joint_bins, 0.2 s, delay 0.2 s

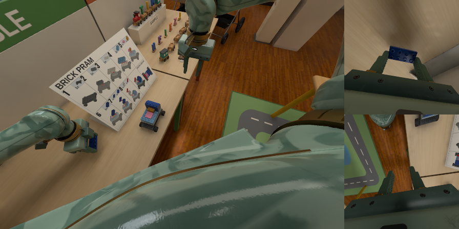R joints 126 47 -124 112 -100 86 -107, 440 -240 230, 0 0 -100, 66 75 0, 39. L joints 61 57 -79 122 96 -103 1, 367 239 63, 0 0 -100, 99 -11 0, 63. Torso joints 357. Base. Camera 119 -24 555, 44 -18 -88, -38 -93 0

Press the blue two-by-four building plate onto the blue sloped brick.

128 128 128 128 128 128 128 91 152 131 130 136 160 111 142 122 128 128 128 128
